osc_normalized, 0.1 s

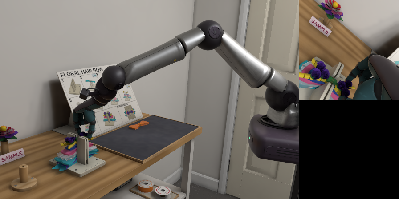R 706 267 104, 0 0 -100, 95 -30 0, 19, tips 15 23 124, 15 69 125, 7 45 63, -10 43 57, -22 41 51. Base. Camera 246 1155 489, 25 -94 -25, -96 -27 5

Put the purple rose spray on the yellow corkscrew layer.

[0.000, 0.000, 0.000, 0.000, 0.000, 0.000, 0.52, 0.000, -0.016, 0.000, -0.002, 0.015, 0.000, 0.000, 0.000, 0.000, 0.000, 0.000, 0.000, 0.000, 0.000, 0.000, 0.000, 0.000, 0.000]
